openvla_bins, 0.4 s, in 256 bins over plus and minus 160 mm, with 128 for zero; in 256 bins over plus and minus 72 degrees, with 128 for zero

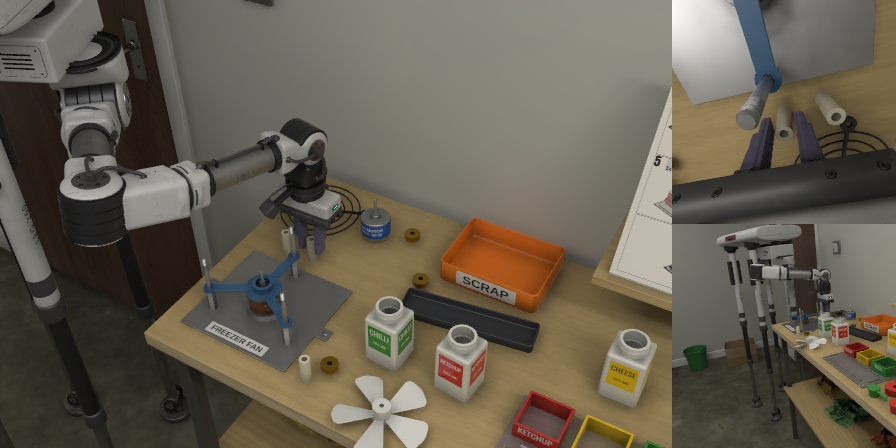R -44 36 1452, 5 76 64, -84 -32 44, 25. Base. Camera 998, -5 -76 -64

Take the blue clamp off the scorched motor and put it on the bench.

128 122 123 128 128 128 74 128 128 128
